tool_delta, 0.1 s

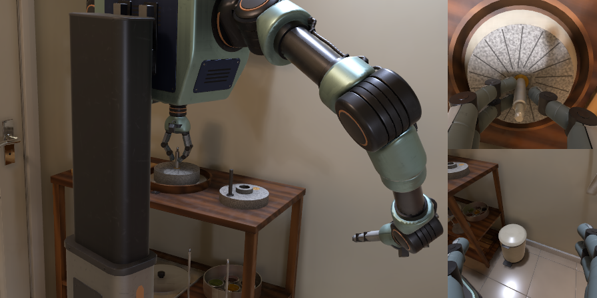R 400 502 1168, 11 47 88, 99 -7 -9, 126, tips 0 -75 146, 12 74 147, -12 74 147. L -139 535 1874, 0 100 0, -97 0 24, 14, tips 0 16 146, 12 -15 147, -12 -15 146. Base. Camera 1490, 1 26 97, 100 -5 0

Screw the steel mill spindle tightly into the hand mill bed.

R500500500 L501500500500500445500t500500500i500500500m500500500 B500500500
